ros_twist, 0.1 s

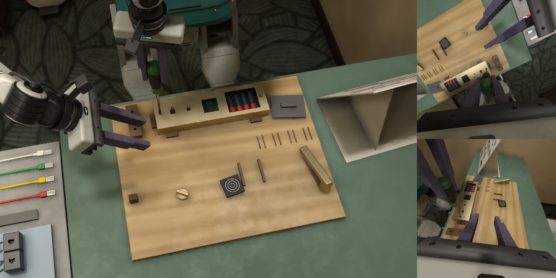R 465 -157 980, 0 71 -71, 100 0 0, 46. L 350 -105 1018, 2 -1 -100, -31 -95 0, 29. Base. Camera 957 -140 1904, -43 12 -89, 21 98 3

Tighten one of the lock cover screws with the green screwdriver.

right_twist: {linear: {x: 0.000, y: 0.000, z: 0.000}, angular: {x: 0.00, y: 0.00, z: 0.00}}
right_gripper: {position: 0.046}
left_twist: {linear: {x: -0.005, y: 0.004, z: 0.000}, angular: {x: 0.01, y: 0.02, z: -1.98}}
left_gripper: {position: 0.019}
cmd_vel: {linear: {x: 0.000, y: 0.000}, angular: {z: 0.00}}
